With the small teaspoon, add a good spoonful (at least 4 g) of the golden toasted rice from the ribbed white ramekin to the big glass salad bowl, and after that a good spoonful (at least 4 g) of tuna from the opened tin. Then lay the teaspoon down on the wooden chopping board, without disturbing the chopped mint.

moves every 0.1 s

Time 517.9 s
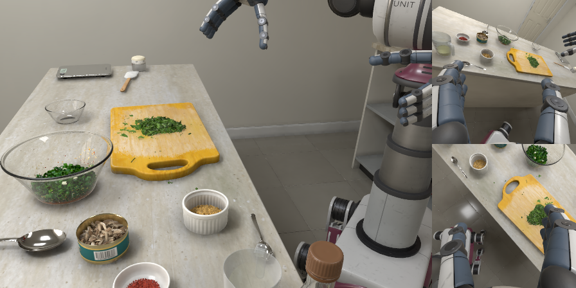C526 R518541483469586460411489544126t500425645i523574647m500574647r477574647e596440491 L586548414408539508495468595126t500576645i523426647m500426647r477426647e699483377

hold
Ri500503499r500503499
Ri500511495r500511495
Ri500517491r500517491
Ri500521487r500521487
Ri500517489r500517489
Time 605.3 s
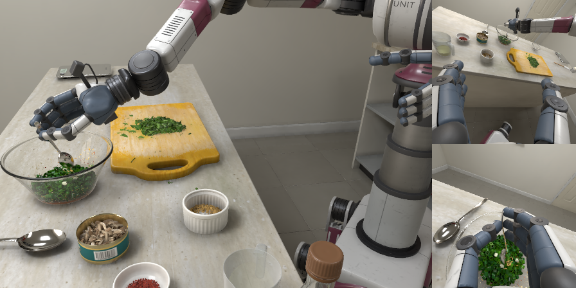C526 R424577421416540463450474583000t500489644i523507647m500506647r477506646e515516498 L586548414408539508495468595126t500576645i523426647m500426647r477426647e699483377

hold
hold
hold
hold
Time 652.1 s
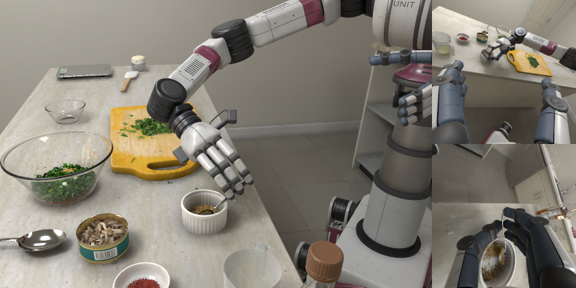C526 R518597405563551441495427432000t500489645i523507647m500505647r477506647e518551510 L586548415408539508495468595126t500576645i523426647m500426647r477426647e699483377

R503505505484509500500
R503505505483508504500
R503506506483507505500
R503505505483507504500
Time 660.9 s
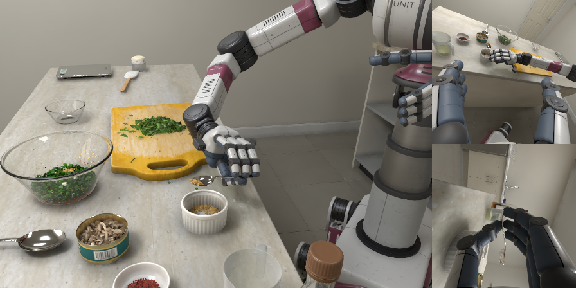C526 R521594411539507408524403503000t500489645i523507647m500506647r477506647e524563535 L586548414408539508495468595126t500576645i523426647m500426647r477426647e699483377

hold
hold
hold
hold
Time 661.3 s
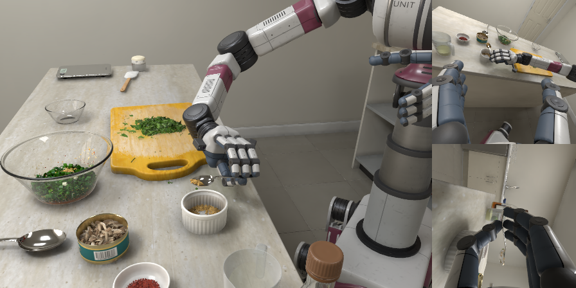C526 R521594411539507408524403503000t500489645i523507647m500506647r477506647e524563535 L586548414408539508495468595126t500576645i523426647m500426647r477426647e699483377

hold
hold
hold
hold
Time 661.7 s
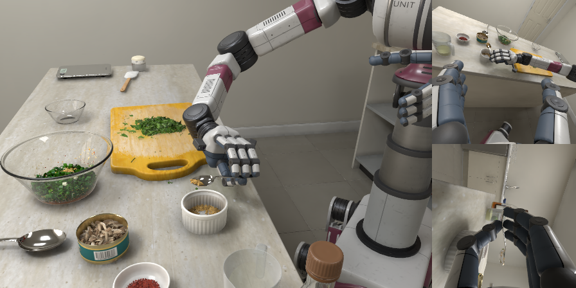C526 R521594411539507408524403503000t500489645i523507647m500506647r477506647e524563535 L586548414408539508495468595126t500576645i523426647m500426647r477426647e699483377

hold
hold
Ri500494497
hold
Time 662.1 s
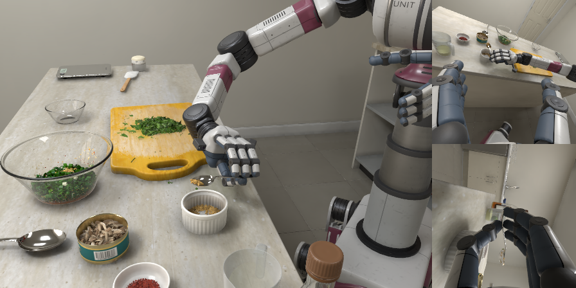C526 R521594411539507408524403503000t500489645i523507647m500506647r477506647e524563535 L586548414408539508495468595126t500576645i523426647m500426647r477426647e699483377

hold
hold
hold
hold
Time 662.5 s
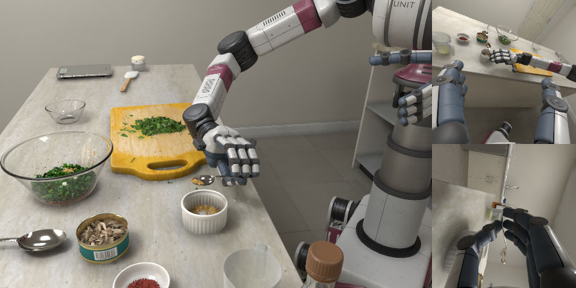C526 R521594411539507408524403503000t500489645i523506646m500506647r477506647e524563535 L586548414408539508495468595126t500576645i523426647m500426647r477426647e699483377

hold
hold
hold
hold
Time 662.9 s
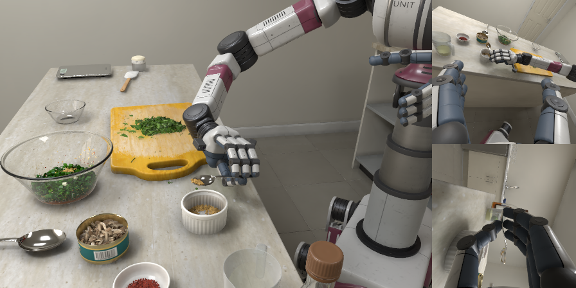C526 R521594411539507408524403503000t500489645i523506646m500506647r477506647e524563535 L586548414408539508495468595126t500576645i523426647m500426647r477426647e699483377

hold
hold
hold
hold
